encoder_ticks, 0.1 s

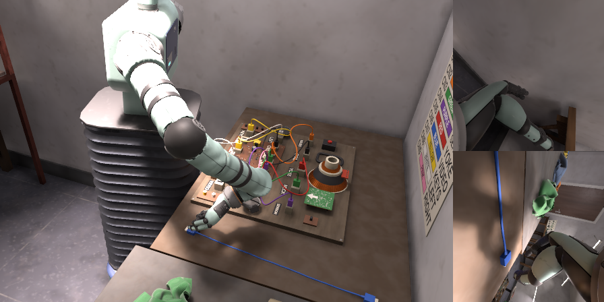R joints 51 68 -91 92 -138 133 -99, 215 -411 849, -74 27 -61, -35 -94 0, 20, tips 13 16 104, 13 63 105, 5 37 62. L joints -35 16 -38 55 26 93 100, 53 303 710, 94 1 34, -27 -61 74, 81, tips 13 10 103, 18 -89 104, 3 -90 105. Torso joints 319. Base. Camera 329 -1167 1613, -4 82 -56, 100 8 4
2629,2818,1014,3098,476,3563,917,20,13,16,104,13,63,105,5,37,62,1647,2225,1620,2670,2340,3107,3183,81,13,10,103,18,-89,104,3,-90,105,319,0,0,2048

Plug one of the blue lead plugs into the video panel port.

2596,2783,1022,3050,477,3528,936,21,13,17,104,12,62,105,5,36,62,1647,2225,1620,2670,2340,3106,3183,81,13,10,103,18,-89,104,3,-89,105,319,0,0,2048
